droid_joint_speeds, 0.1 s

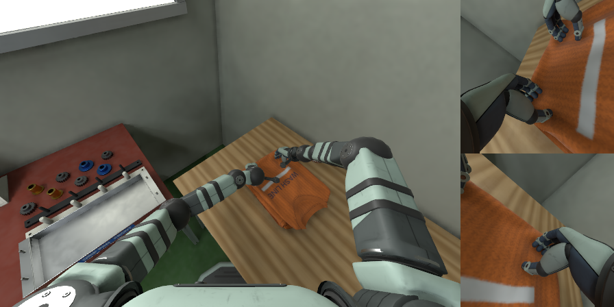R joints 94 18 9 62 -13 -2 -33, 631 -252 59, 0 5 -100, 96 30 1, 35, tips 13 16 105, 18 63 105, 4 63 105, -11 64 102. L joints 46 -5 113 63 17 68 -90, 540 -114 61, 1 -10 -99, -100 -6 0, 36, tips 12 -15 104, 18 -63 105, 3 -63 105, -11 -64 102. Torso joints 839. Base. Head 0 52. Camera 129 -3 765, 61 0 -79, 0 -100 0

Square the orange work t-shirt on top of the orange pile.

[-0.01, -0.04, 0.02, 0.00, 0.03, 0.02, 0.02, 0.53, -0.009, -0.011, -0.001, 0.000, 0.000, 0.000, 0.000, 0.000, 0.000, 0.000, 0.000, 0.000, -0.01, 0.05, 0.01, 0.06, 0.02, 0.01, 0.01, 0.57, 0.000, 0.000, 0.000, 0.000, 0.000, 0.000, 0.000, 0.000, 0.000, 0.000, 0.000, 0.000, 0.000, 0.000, 0.000, 0.00, 0.00, 0.00]
